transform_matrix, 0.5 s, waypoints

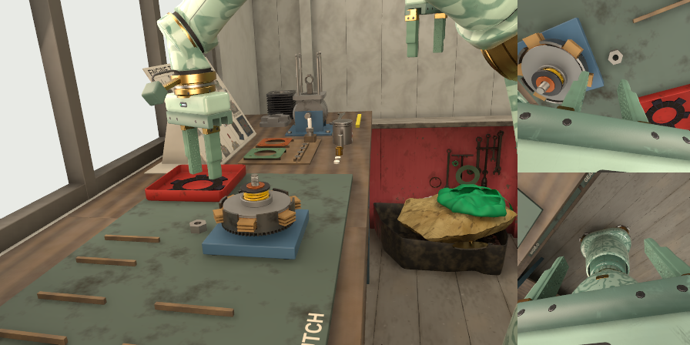R 407 -64 1023, 0 0 -100, 0 -100 0, 110. L 497 499 882, -1 0 -100, 100 -1 -1, 43. Base. Camera -60 895 1081, 70 -65 -30, -69 -72 -7
right matrix: 1.000 0.000 0.000 0.407 0.000 -1.000 -0.001 -0.064 0.000 0.001 -1.000 1.023; gripper: 0.110
left matrix: 0.012 1.000 -0.014 0.497 1.000 -0.012 0.002 0.499 0.002 -0.014 -1.000 0.882; gripper: 0.043
base: 0.000 0.000 0.000

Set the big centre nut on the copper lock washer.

right matrix: 1.000 0.000 -0.001 0.407 0.000 -1.000 0.000 -0.064 -0.001 0.000 -1.000 1.023
left matrix: 0.009 1.000 -0.008 0.523 1.000 -0.009 0.002 0.508 0.002 -0.008 -1.000 0.818; gripper: 0.046
